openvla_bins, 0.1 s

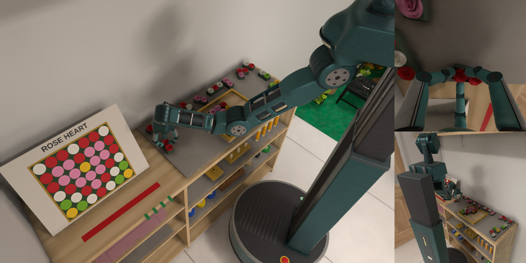R -136 40 1188, 0 65 76, 26 73 -63, 25, tips 0 -20 151, 17 10 151, -19 11 152. Base. Camera 1731, 0 -65 -76

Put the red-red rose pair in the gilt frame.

128 123 122 128 128 128 18 128 128 128 128 128 128 128 128 128 128 128 128
